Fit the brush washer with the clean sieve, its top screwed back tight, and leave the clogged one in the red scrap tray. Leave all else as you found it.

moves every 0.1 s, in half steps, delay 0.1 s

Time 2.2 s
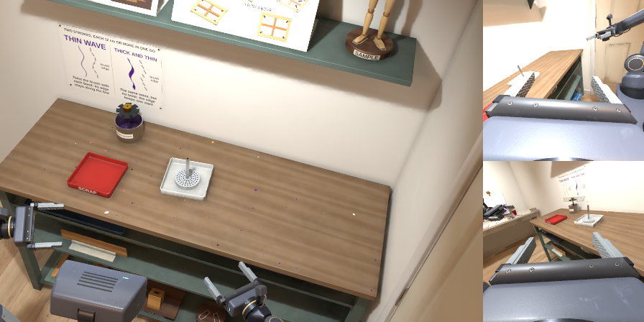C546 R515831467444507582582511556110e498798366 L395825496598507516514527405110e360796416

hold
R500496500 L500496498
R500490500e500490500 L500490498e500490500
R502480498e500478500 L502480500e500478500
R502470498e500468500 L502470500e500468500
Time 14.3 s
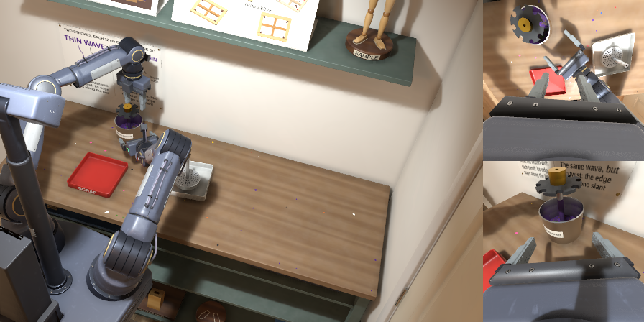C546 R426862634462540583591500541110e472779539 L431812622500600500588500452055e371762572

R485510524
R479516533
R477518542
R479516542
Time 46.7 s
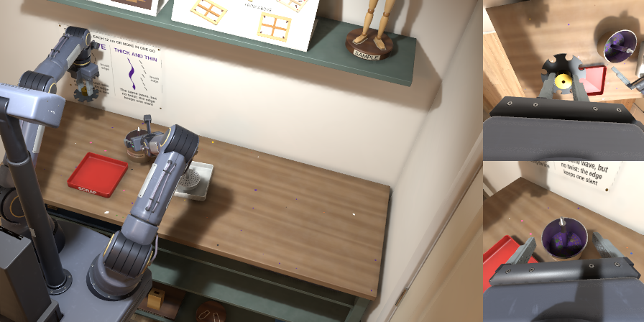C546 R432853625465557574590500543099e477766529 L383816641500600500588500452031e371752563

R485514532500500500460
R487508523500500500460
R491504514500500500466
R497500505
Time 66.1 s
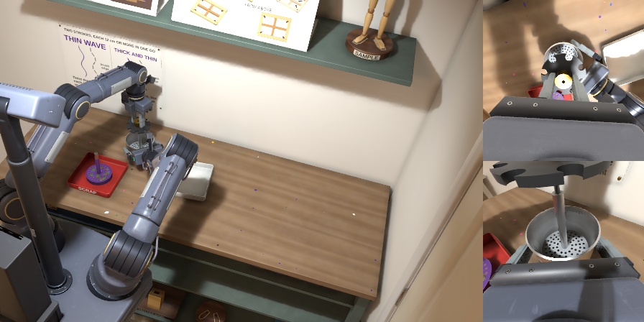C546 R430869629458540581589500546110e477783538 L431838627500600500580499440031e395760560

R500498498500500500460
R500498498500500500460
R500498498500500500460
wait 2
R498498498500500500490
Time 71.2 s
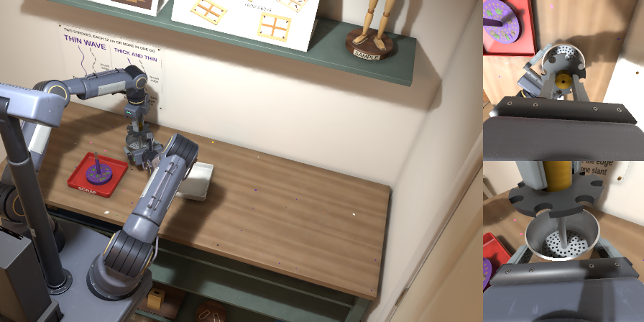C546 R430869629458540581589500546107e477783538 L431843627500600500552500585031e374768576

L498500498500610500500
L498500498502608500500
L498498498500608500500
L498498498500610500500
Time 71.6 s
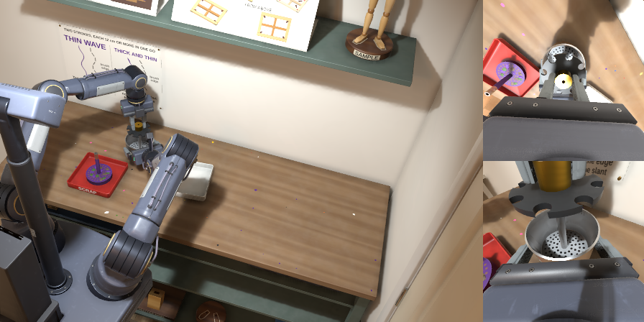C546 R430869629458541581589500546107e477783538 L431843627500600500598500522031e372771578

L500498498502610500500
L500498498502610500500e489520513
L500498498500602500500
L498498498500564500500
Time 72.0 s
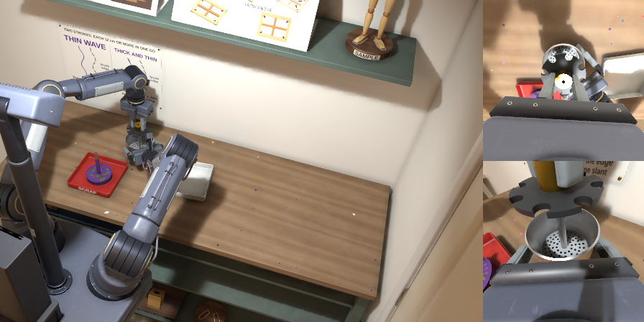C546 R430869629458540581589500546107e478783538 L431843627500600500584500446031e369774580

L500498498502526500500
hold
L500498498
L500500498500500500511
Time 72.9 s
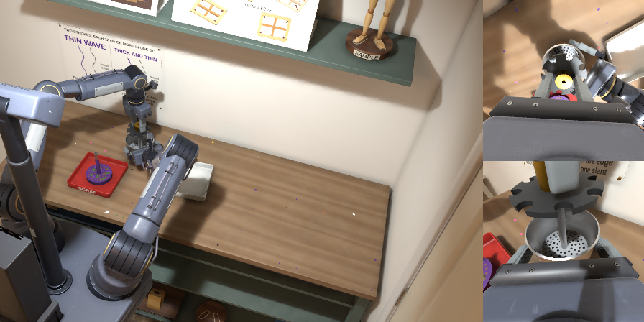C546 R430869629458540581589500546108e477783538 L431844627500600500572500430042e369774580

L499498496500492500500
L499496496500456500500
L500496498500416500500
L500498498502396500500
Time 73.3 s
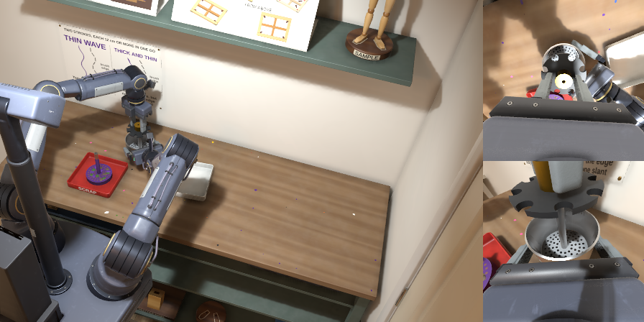C546 R430869629458540581589500546108e477783538 L431843627500600499585500447042e369774580

L500498498502390500500
L500498498500392500500
L502498498500390500500
L500498498500390500500
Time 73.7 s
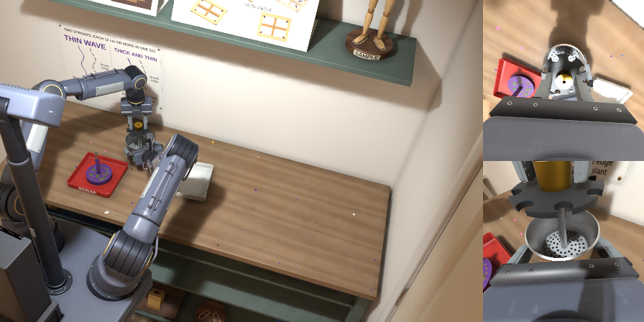C546 R430869629458540581589500546107e477783538 L431843627500600500595500532042e372770577

L499498496500390500500
L500498498500390500500
L500498498500394500500
L500498498500392500500e509496496
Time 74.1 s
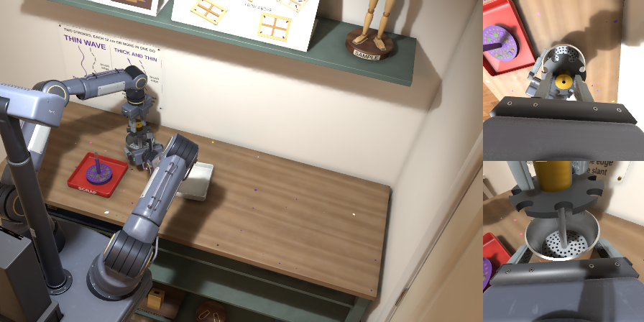C546 R430869629458540581589500546107e477783538 L431843627500600500551500586042e374768575

L499498496500390500500
L499498496500390500500
L500498498500390500500
L500498498500390500500
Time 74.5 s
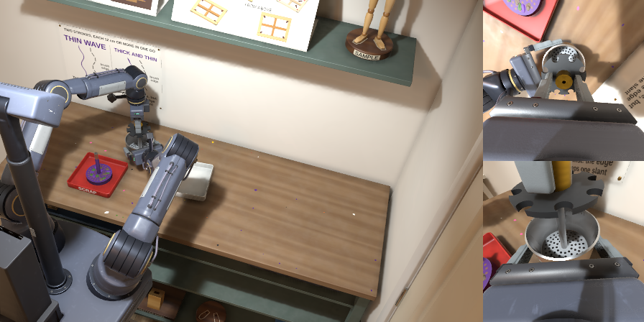C546 R430869629458540581589500546108e477783538 L431843627500600500465500594042e377765573

L500498498500392498500
L500498498500392500500
L499498496500390500500
L499498496500388500500
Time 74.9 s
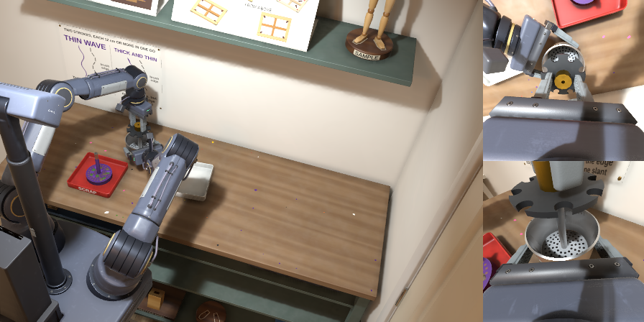C546 R430869629458540581589500546107e477783538 L431843627500600500409500541042e381764570

L500498498502392500500
L500498498500390500500
L499498496500392500500
L500498498500392500500
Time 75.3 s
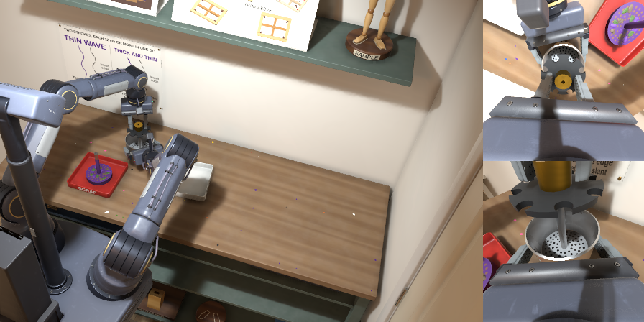C546 R430869629458540581589500546107e478783538 L431843627500600500407500463042e384762568

L500500498500392500500
L500500498500392500500
L500498498502390500500
L500498498502390500500
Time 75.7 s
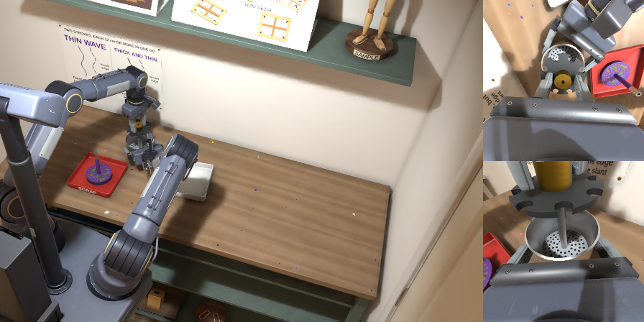C546 R430869629458540581589500546107e478783538 L431843627500600500462500408042e389761565

L499498496500392498500
L499498496500392498500
L500498498500390500500
L500498498500390500500
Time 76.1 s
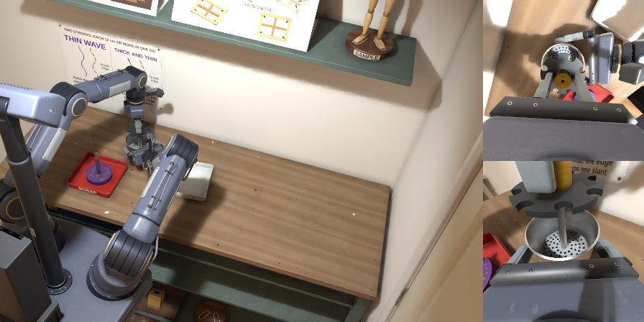C546 R430869629458540581589500546107e478783538 L431843627500600500530500405042e391761563

L500498498500400500500
L500498498500436500500
hold
hold
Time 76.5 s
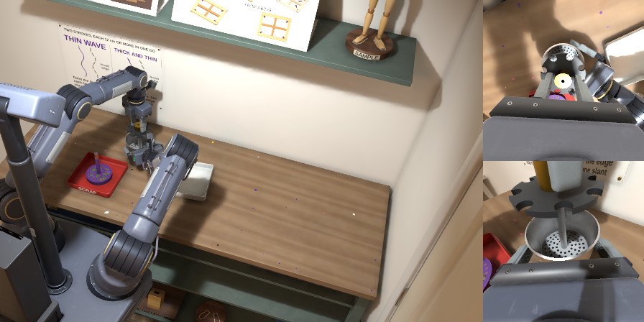C546 R430869629458540581589500546107e478783538 L431843627500600499578499437042e396762561

L498498498500500500460
L498498498500500500460
L500498498502500500460
hold
L499498496500500500468
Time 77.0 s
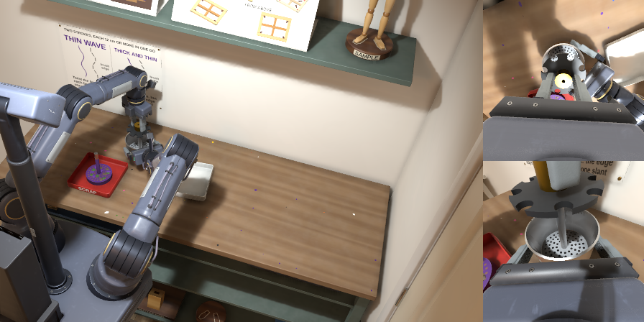C546 R430869629458540581589500546108e477783538 L431843627500600500578500437031e395761560

hold
L499498496500508500500
L499498496500546500500e486504511
L499498496500586502500
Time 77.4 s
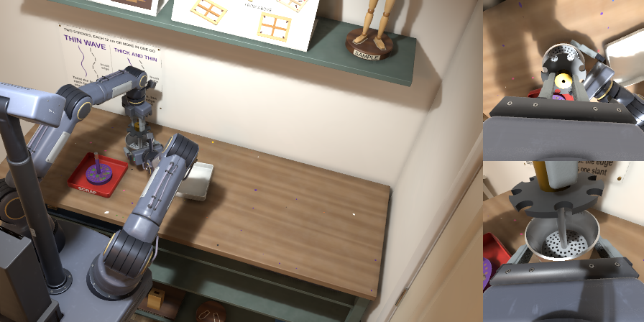C546 R430869629458540581589500546107e477783538 L431843627500600500574500433031e394761561

L499498496500604502500
L499500496500608500500
L499500496500610500500
L499500496500608500500
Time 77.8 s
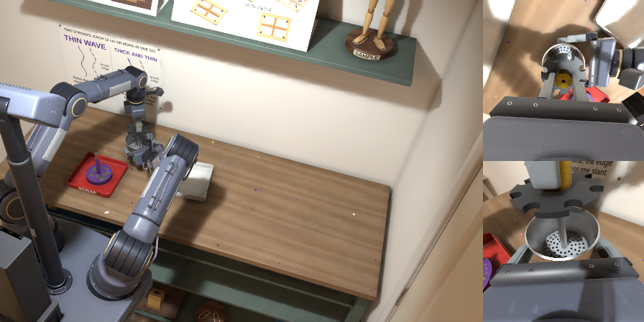C546 R430869629458540581589500546108e477783538 L431843627500600500509500400031e390761564

L499500496500612502500
L499500496500612500500
L499500496500610500500
L499500496500610500500
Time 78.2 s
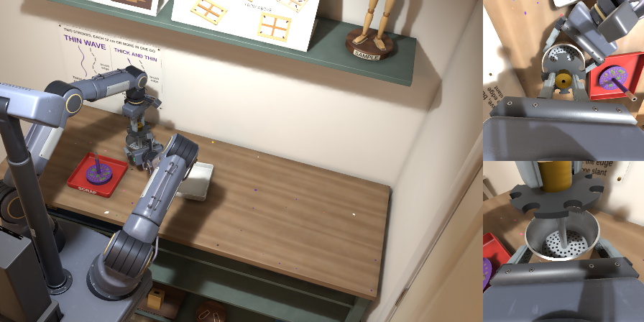C546 R430869629458540581589500546108e477783538 L431843627500600500434500425031e386762566

L501500496500608502500
L499500496500608500500
L499500496500610500500
L499500496500610500500
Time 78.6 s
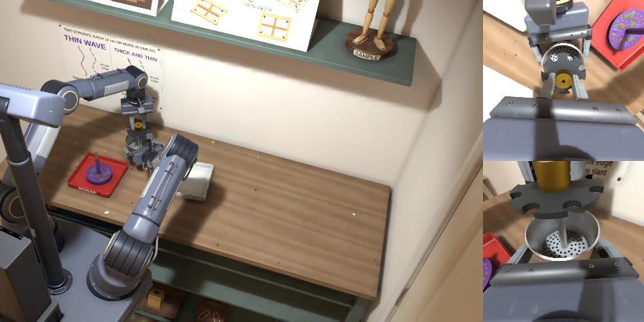C546 R430869629458540581589500546107e477783538 L431843627500600500400500493031e382763569

L499500494500610500500
L499500494500610500500
L499500496500610500500
L499500496500608500500
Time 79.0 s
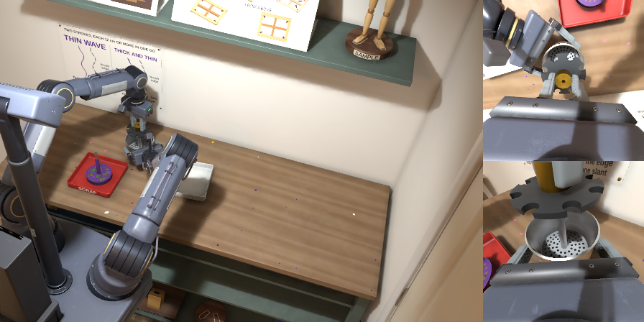C546 R430869629458540581589500546107e477783538 L431843627500600500420500559031e380764571

L499500496500610500500
L497500497500608500500
L497500497500610500500e482516518
L497500497500610500500
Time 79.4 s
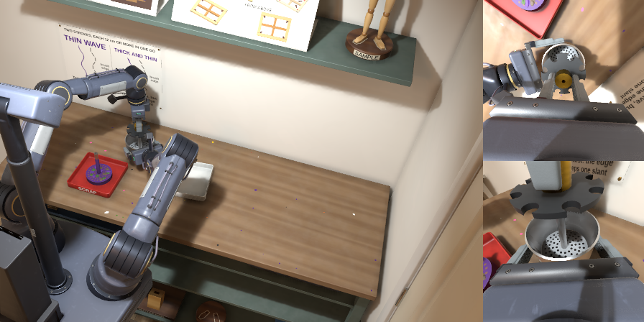C546 R430869629458541581589500546107e477783538 L431843627500600500496500600031e376766574

L497500497500608500500
L497500497500608500500
L497500497500610500500
L497500497500610500500
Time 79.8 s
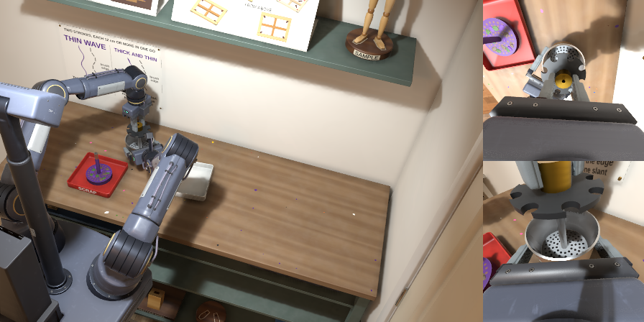C546 R430869629458541581589500546107e477783538 L431843627500600500569500573031e373769576

L497500497500608500500
L497500497500610500500
L499500496500608500500
L499500496500608500500
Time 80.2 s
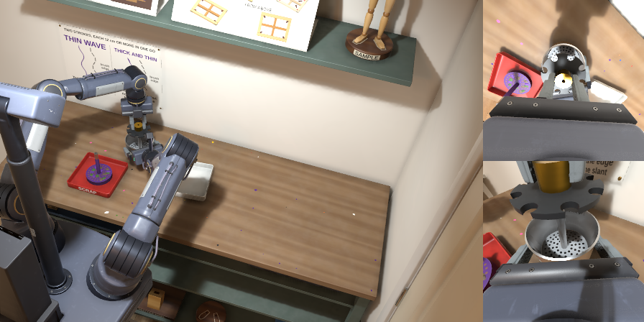C546 R430869629458541581589500546107e477783538 L431843627500600500600500502031e371771578

L499500496500610500500
L499500496500602500500
L499500496500566500500
L499500496500524500500
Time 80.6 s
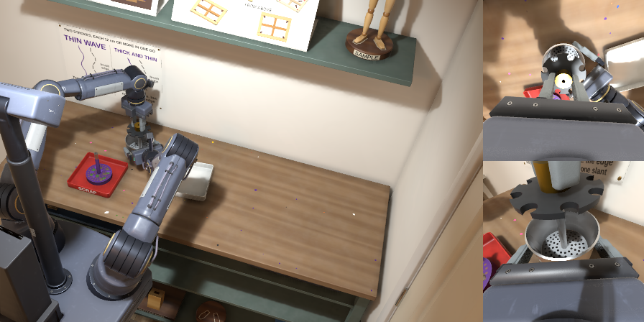C546 R430869629458541581589500546107e477783538 L431843627500600500579500438031e369773579

hold
hold
L499500496500498500511
hold
hold
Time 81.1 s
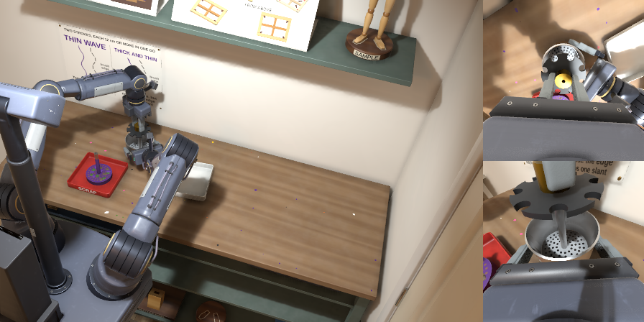C546 R430869629458541581589500546107e477783538 L431843627500600500571500430031e369773580

hold
L500498498500492500500
L500498498500456500500e504504501
L500498498500416500500
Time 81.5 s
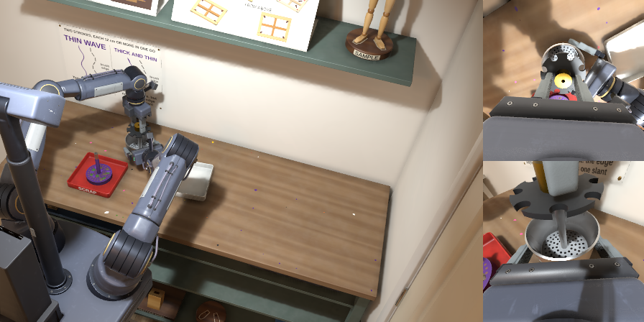C546 R430869629458541581589500546107e477783538 L431844627500600500573500432042e369773580

L500498498500394500500
L502496498500390500500
L500498498500390500500
L500498498500392500500
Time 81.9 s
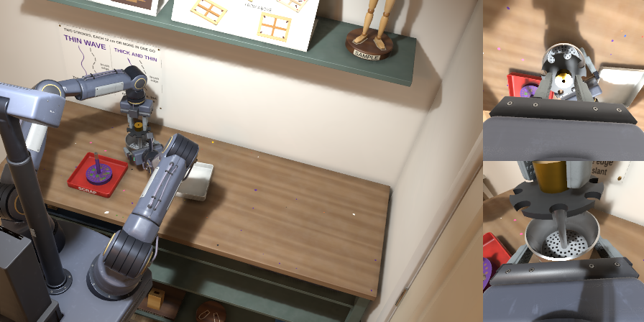C546 R430869629458540581589500546107e477783538 L431844627500600500600500503042e371771578

L500498498500390500500
L500498498500392500500
L500498498500392500500
L500498498500390500500
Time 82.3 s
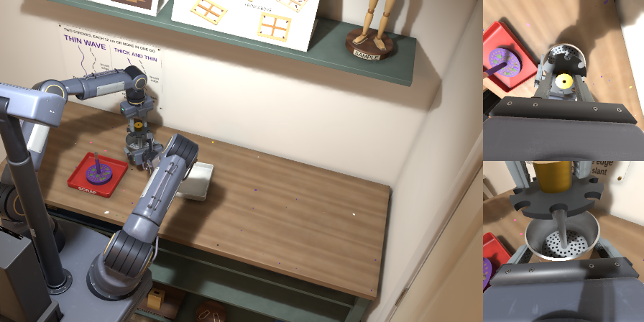C546 R430869629458540581589500546107e477783538 L431844627500600500568500573042e374768576

L500498498500388500500e511496493
L500498498500392500500
L499500496500390500500
L499498496500390500500
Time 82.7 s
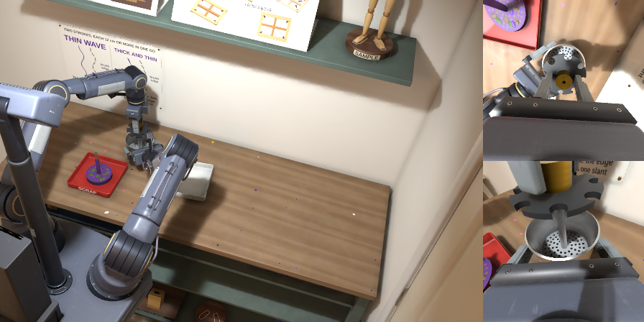C546 R430869629458540581589500546107e478783538 L431844627500600500495500600042e376766574

L500498498500390500500
L500498498500392500500
L500498498500392500500
L500498498500390500500
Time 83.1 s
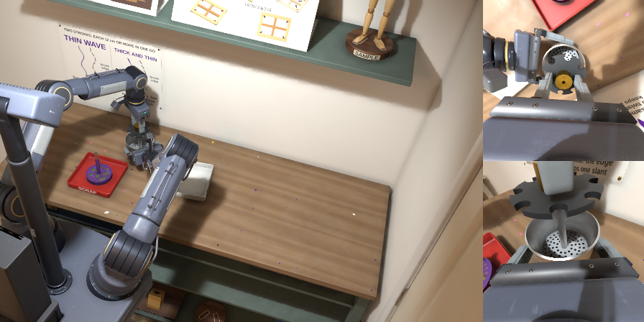C546 R430869629458540581589500546107e477783538 L431844627500600500425500566042e380764571

L500498498500390500500
L499498496500392500500
L499498496500390500500
L500498498500390500500
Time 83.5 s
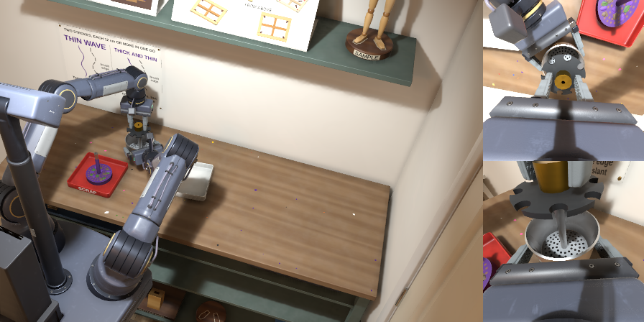C546 R430869629458540581589500546107e477783538 L431843627500600500400500491042e384762568

L500498498500392500500
L500498498502390500500
L500500498502390500500
L500500498500392500500
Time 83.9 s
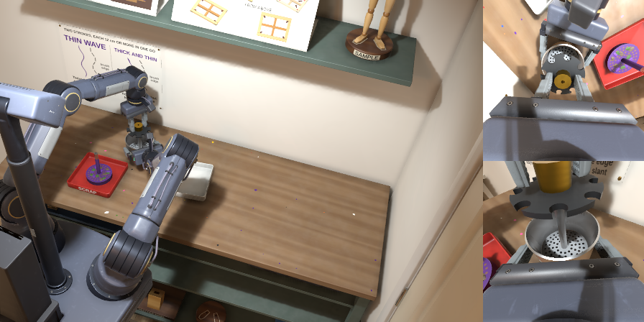C546 R430869629458540581589500546107e478783538 L431843627500600500429500429042e387762566

L500498498500390498500
L500498498500392500500e513502493
L499498496500390500500
L500500498500388500500
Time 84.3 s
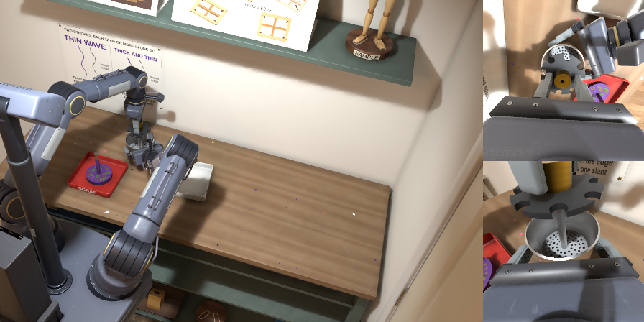C546 R430869629458540581589500546107e478783538 L431844627500600499510500401042e391761563

L500498498502392500500
L500498498502398500500
L499498496500434500500
hold
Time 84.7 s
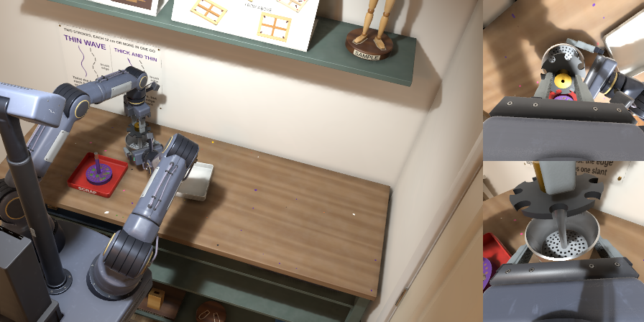C546 R430869629458540581589500546107e477783538 L431843627500600500575500434042e395761561

L498498498
L498498498500500500460
L498498498500500500460
L500498498500500500460
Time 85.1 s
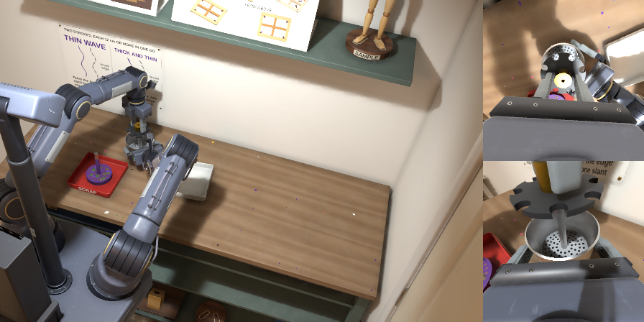C546 R430869629458540581589500546107e478783538 L431843627500600500578500438042e395761561

hold
L500498498500502500462
hold
L502498498502508500500
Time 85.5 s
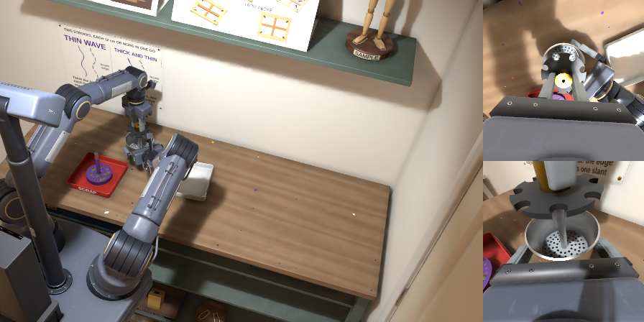C546 R430869629458540581589500546107e478783538 L431843627500600500578500437031e395761561

L500498498500544500500
L500500498500584500500
L499500496500606500500
L501500496500608500500
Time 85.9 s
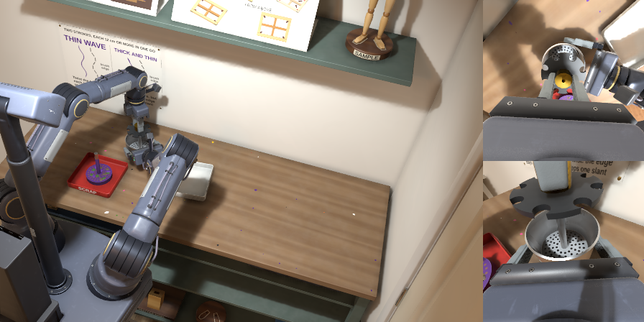C546 R430869629458540581589500546107e477783538 L431843627500600500538500407031e392761563

L501500496500610500500
L501500496500610500500
L501500496500608500500
L501500496500610500500
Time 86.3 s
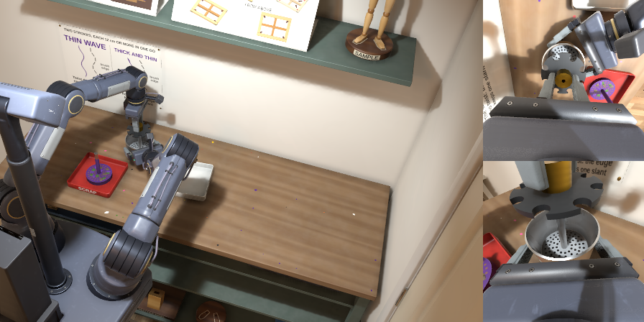C546 R430869629458540581589500546107e477783538 L431843627500600500460500408031e388761565

L501500494500610500500
L501500494500608500500
L501500494500608500500
L499500494498610500500
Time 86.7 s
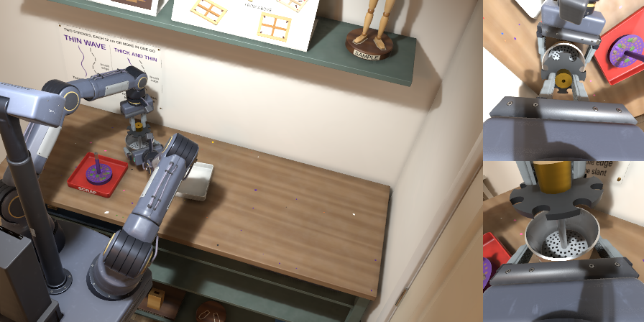C546 R430869629458540582589500546107e477783538 L431843627500600501407500464031e384762568

L499500494498610500500
L499500494498610500500
L499500494500608500500
L499500494500608500500
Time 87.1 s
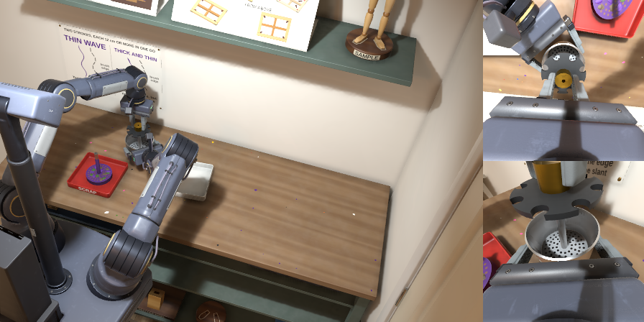C546 R430869629458540581589499546107e477783538 L431843627500600500409500542031e381763570

R500500500 L499500494500608502500
L499500494498610502500
L497500495498608502500e482520518
L497500495500610500500
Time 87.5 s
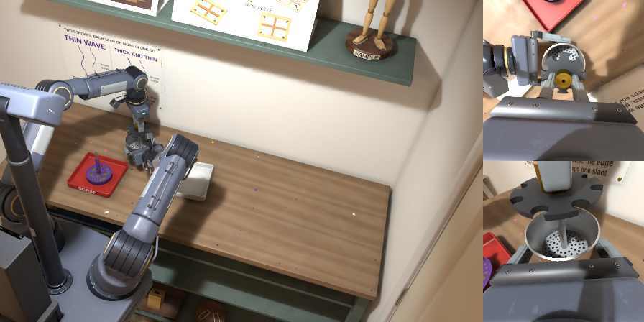C546 R430869629458540581589500546107e477783538 L431844627500600500467500594031e377766573

L497500495500608500500
L497500497500608502500
L497500497500606502500
L497500497500610500500
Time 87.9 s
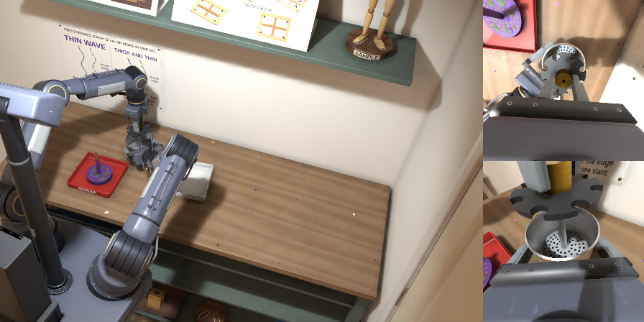C546 R430869629458541581589500546107e477783538 L431844627500600500544500590031e374768575

L495500497500610500500
L497500497500610500500
L497500497500608500500
L498500498500610500500
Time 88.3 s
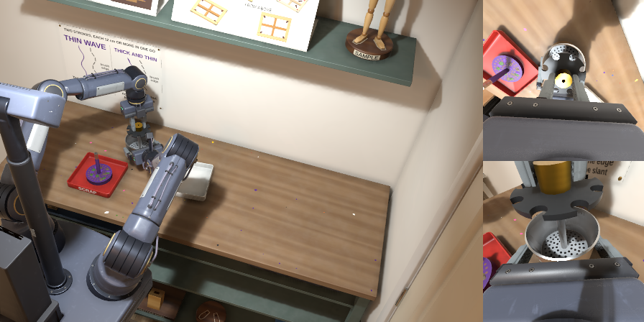C546 R430869629458541581589500546107e478783538 L431844627500600500595500531031e372770577

L498500498500610500500
L498500498500610500500
L498500498500610500500
L500500498500600500500
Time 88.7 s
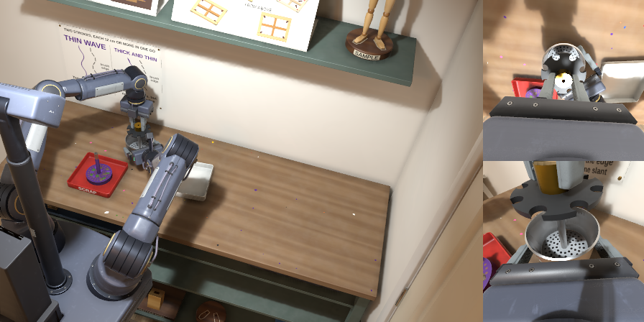C546 R430869629458541581589500546107e477783538 L431844627500600500589500455031e370773579

L500500498500568500500
hold
hold
hold
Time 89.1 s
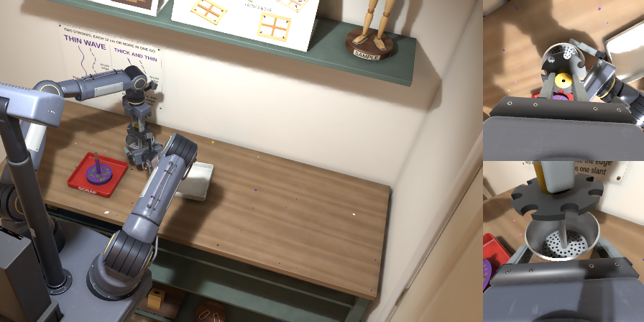C546 R430869629459541581589500545107e477783538 L431844627500600500572500431030e369774580

L501500496500502500529
hold
hold
hold
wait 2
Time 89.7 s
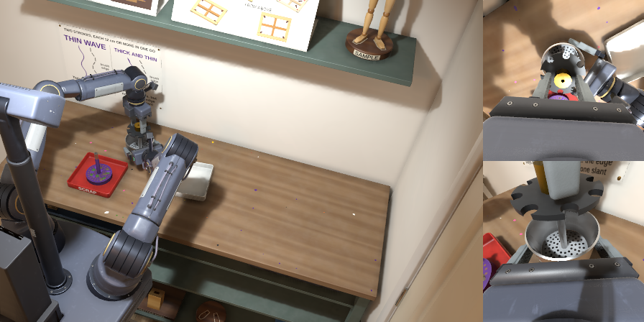C546 R430869629458541581589500546107e477783538 L431844627500600500572500430059e369774580

hold
hold
L498492498
L498486498
L500472498
